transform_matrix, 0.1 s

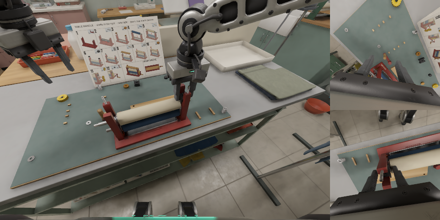R 426 -66 1024, 0 -1 -100, -34 94 -1, 43. L 432 319 1109, 1 0 -100, 88 -48 1, 60. Base. Head 0 50. Camera 116 0 1310, 64 0 -77, 0 -100 0
right matrix: -0.940 -0.342 0.001 0.426 -0.342 0.940 -0.005 -0.066 0.001 -0.005 -1.000 1.024; gripper: 0.043
left matrix: 0.475 0.880 0.012 0.432 0.880 -0.475 0.000 0.319 0.006 0.010 -1.000 1.109; gripper: 0.060
base: 0.000 0.000 0.000
head: -0.001 0.873

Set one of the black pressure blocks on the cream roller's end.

right matrix: -0.937 -0.350 0.000 0.426 -0.350 0.937 -0.005 -0.066 0.001 -0.005 -1.000 1.043; gripper: 0.046
left matrix: 0.200 0.979 0.046 0.460 0.980 -0.200 0.009 0.293 0.018 0.043 -0.999 1.086
